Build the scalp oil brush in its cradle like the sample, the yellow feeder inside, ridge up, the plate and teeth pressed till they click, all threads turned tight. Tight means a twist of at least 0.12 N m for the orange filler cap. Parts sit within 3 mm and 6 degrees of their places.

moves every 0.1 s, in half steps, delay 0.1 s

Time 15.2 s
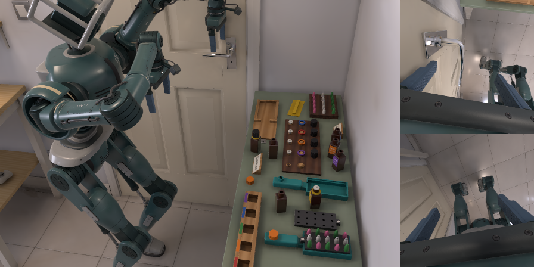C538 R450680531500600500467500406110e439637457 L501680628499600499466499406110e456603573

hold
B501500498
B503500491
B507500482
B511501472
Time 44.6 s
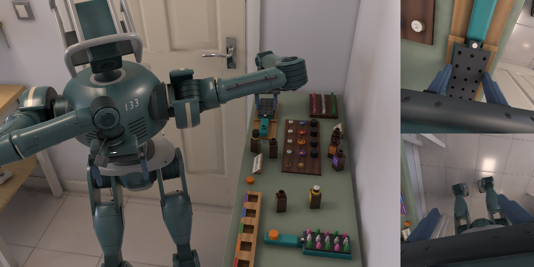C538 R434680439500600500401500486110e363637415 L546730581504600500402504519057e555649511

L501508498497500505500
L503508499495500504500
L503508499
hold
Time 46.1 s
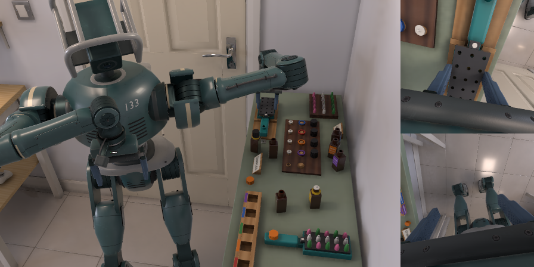C538 R434680439500600500401500486110e363637415 L546728579500600498402500519057e555648510

L501502514503500490500
L500506512502500492500
L500508504
L500508500
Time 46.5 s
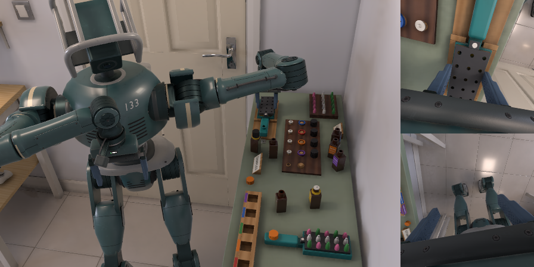C538 R434680439500600500401500486110e363637415 L547729581504600499402505519057e555650511

L500508500
L498506499
L495506497
L497506498501500503500
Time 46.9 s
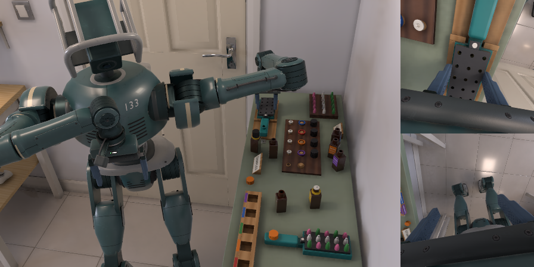C538 R434680439500600500401500486110e363637415 L546730581505600499402505519057e555650512

L500506500499500506500
L502508501499500506500
L502506501500500504500
L502506501
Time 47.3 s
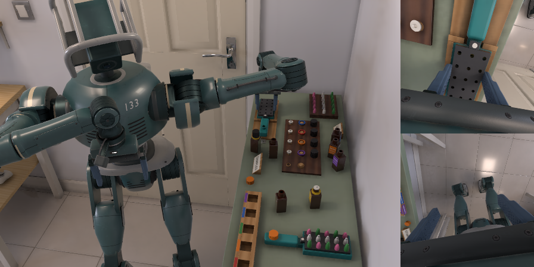C538 R434680439500600500401500486110e363637415 L546730581501600498402501519057e555651512

hold
hold
L502494501
L500486500
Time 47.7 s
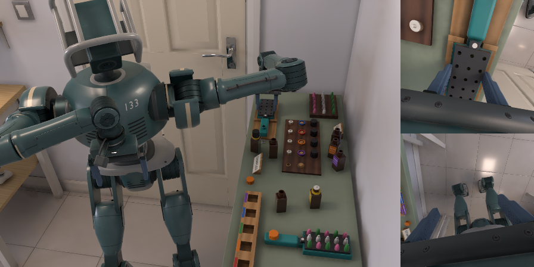C538 R434680439500600500401500486110e363637415 L546730581500600498402501520057e555651512

L501484494
L502490489
hold
hold
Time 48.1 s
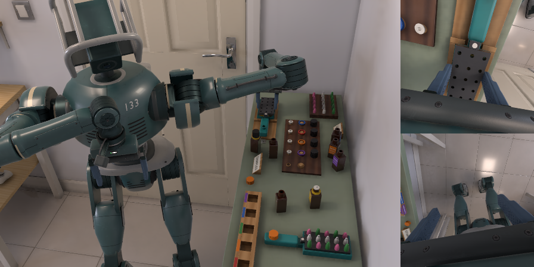C538 R434680439500600500401500486110e363637415 L546728580500600498402500520057e555649510

L500500500
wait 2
L500500507504500493500
L501500514509500489500
L500504512507500492500
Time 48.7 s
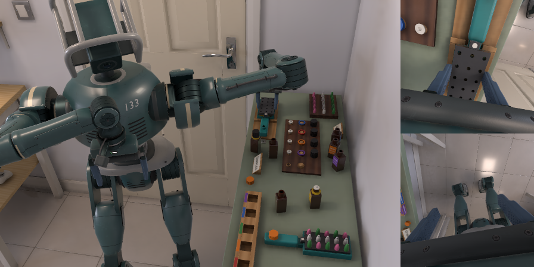C538 R434680439500600500401500486110e363637415 L547728580502600499402502519057e555648510

L501508503
L500510500
L498510499
L497506498
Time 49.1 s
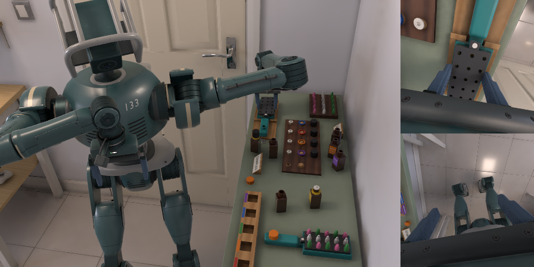C538 R434680439500600500401500486110e363637415 L547729582505600502402505520057e555649511

L495504497
L497506498500500504500
L501506498499500506500
L503506499499500506500
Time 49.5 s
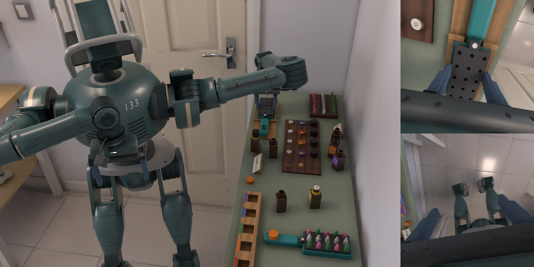C538 R434680439500600500401500486110e363637415 L546730581504600502402503520057e555649511

L503506499
L503506499497500501500
L502506501
hold
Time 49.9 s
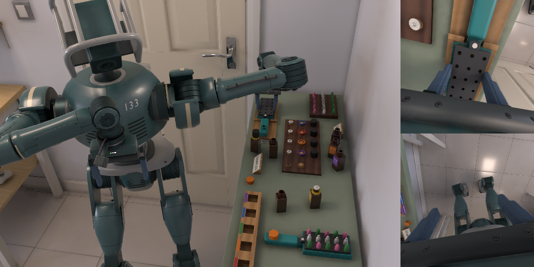C538 R434680439500600500401500486110e363637415 L546730581501600501402500519057e555649511

hold
L501496498
L501486498
L500484496
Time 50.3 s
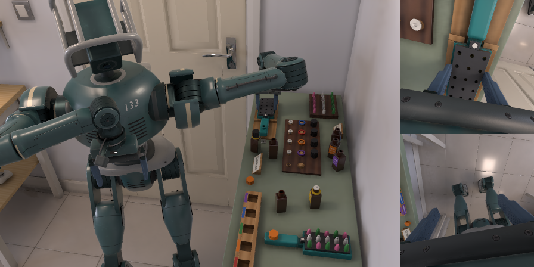C538 R434680439500600500401500486110e363637415 L546729581501600501402501520057e555649510

L502490489
hold
hold
L500500500
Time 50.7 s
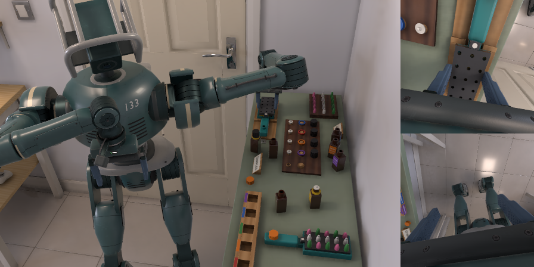C538 R434680439500600500401500486110e363637415 L547728580501600501402501520057e555647509

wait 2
L499500509503500495500
L498502515505500491500
L498506511504500493500
L501510503
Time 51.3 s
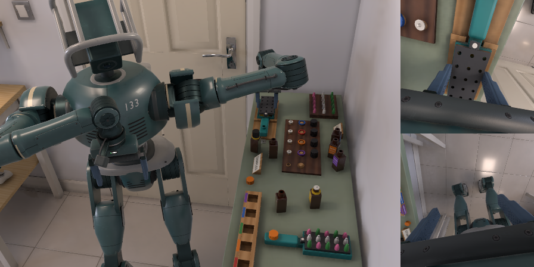C538 R434680439500600500401500486110e363637415 L547728581504600502402504519057e555648510

L501510498
L500510500
L498506499
L497506498500500500500
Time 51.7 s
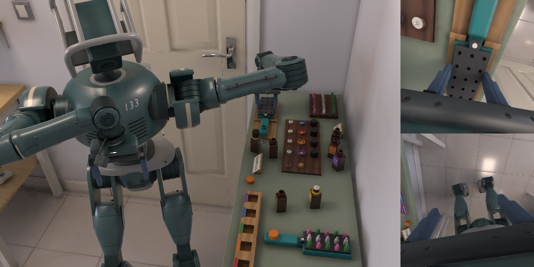C538 R434680439500600500401500486110e363637415 L547730582505600503402504519057e555649511

L497506498499500502500
L498508499499500506500
L500508500499500506500
L503508499497500505500
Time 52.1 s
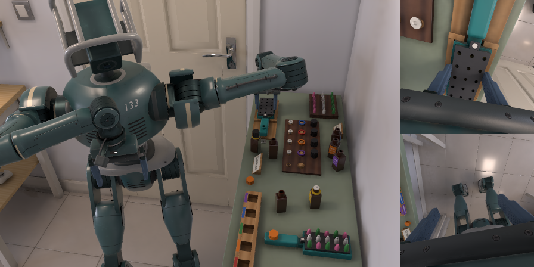C538 R434680439500600500401500486110e363637415 L546730582502600503402501519057e555649510

hold
hold
hold
L501498498
L501488498
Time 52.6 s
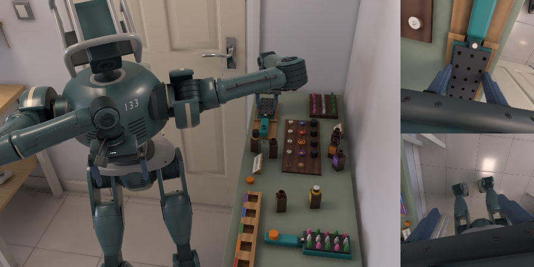C538 R434680439500600500401500486110e363637415 L546730582500600502402500519057e555649511

L501486494
L502490489
L500496493
L499498497
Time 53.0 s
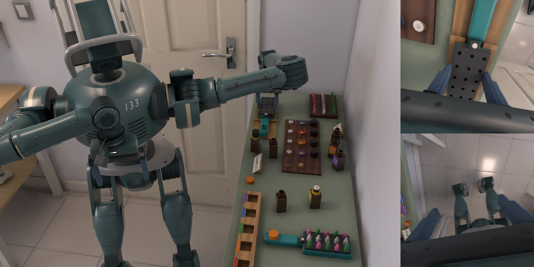C538 R434680439500600500401500486110e363637415 L547728580501600502402500520057e555647509

hold
hold
L502500508501500494500
L501502517504500489500
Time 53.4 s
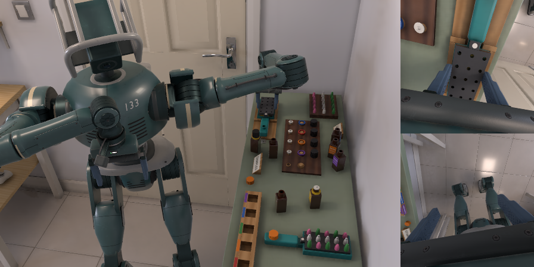C538 R434680439500600500401500486110e363637415 L547728580501600502402501520057e555647509

L499506513
L501508503
L501510498
L500510500
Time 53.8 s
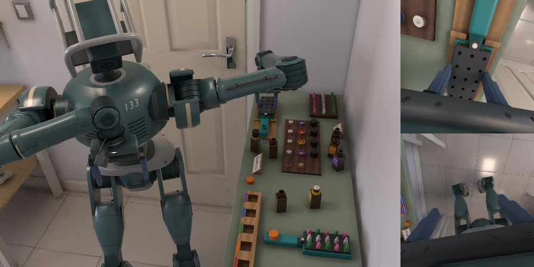C538 R434680439500600500401500486110e363637415 L547729582506600503402505520057e555649510

L498506499
L497502498
L497504498499500502500
L500502500499500506500
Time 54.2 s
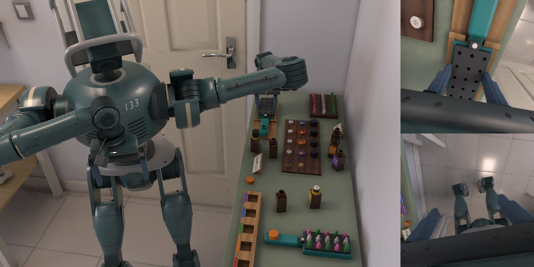C538 R434680439500600500401500486110e363637415 L546730582505600503402505520057e555649511

L502504501499500506500
L502504501498500503500
L502502501499500502500
hold
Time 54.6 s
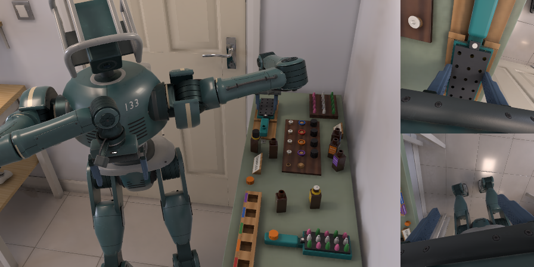C538 R434680439500600500401500486110e363637415 L547731582501600503402501519057e555650511

L501502498
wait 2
L500508500
L500512500
L501520498
L501526498
